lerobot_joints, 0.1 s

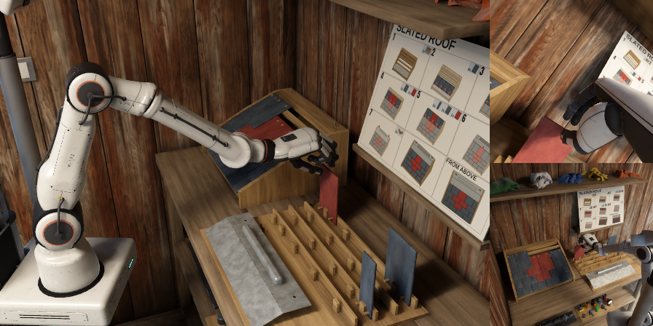R joints -23 16 113 8 -30 8, 737 314 201, 59 26 -77, 71 30 64, 19, tips 22 46 176, 33 87 178, 8 87 178, -14 57 94, -30 56 84. Torso joints 463. Base. Camera 647 -1070 928, -9 88 -46, 100 8 -4
{"j1.pos": -23.2, "j2.pos": 15.6, "j3.pos": 113.1, "j4.pos": 7.8, "j5.pos": -29.9, "j6.pos": 7.8, "grip.pos": 14, "thumb_x.pos": 21.5, "thumb_y.pos": 46.5, "thumb_z.pos": 176.4, "index_x.pos": 33.2, "index_y.pos": 86.5, "index_z.pos": 178.2, "middle_x.pos": 8.4, "middle_y.pos": 86.5, "middle_z.pos": 178.2, "ring_x.pos": -14.0, "ring_y.pos": 57.3, "ring_z.pos": 94.0, "little_x.pos": -30.0, "little_y.pos": 55.7, "little_z.pos": 84.4, "t1.pos": 463.0, "forward.pos": 0.0, "left.pos": 0.0, "turn_left.pos": 0.0}

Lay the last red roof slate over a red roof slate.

{"j1.pos": -23.2, "j2.pos": 15.9, "j3.pos": 113.0, "j4.pos": 7.8, "j5.pos": -30.1, "j6.pos": 7.9, "grip.pos": 16, "thumb_x.pos": 21.5, "thumb_y.pos": 44.5, "thumb_z.pos": 176.4, "index_x.pos": 33.2, "index_y.pos": 88.5, "index_z.pos": 178.2, "middle_x.pos": 9.4, "middle_y.pos": 88.5, "middle_z.pos": 178.2, "ring_x.pos": -14.1, "ring_y.pos": 57.3, "ring_z.pos": 93.2, "little_x.pos": -30.5, "little_y.pos": 55.5, "little_z.pos": 84.6, "t1.pos": 463.0, "forward.pos": -0.1, "left.pos": 0.0, "turn_left.pos": 0.0}
